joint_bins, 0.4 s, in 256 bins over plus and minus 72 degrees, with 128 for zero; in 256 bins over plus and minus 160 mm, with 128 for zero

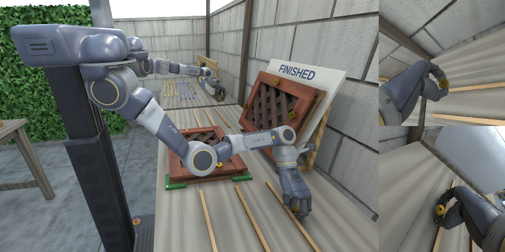R joints 10 48 -29 44 -15 -94 99, 599 -307 17, 0 0 -100, 0 -100 0, 40, tips 15 19 124, 24 75 126, 7 74 125, -9 40 66, -21 39 59. L joints 65 81 -99 48 86 -40 6, 592 575 117, 0 0 -100, -94 -34 0, 22, tips 15 -29 124, 23 -65 126, 6 -65 125, -10 -43 56, -22 -42 51. Torso joints 632. Base. Camera 221 -696 536, 9 90 -43, 99 -12 -4

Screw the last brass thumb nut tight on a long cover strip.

128 128 128 128 128 128 128 63 128 136 128 128 123 128 128 120 128 128 128 128 128 128 128 128 128 128 128 128 128 128 18 128 128 128 128 128 128 128 128 128 128 128 128 128 128 128 128 128 128 128
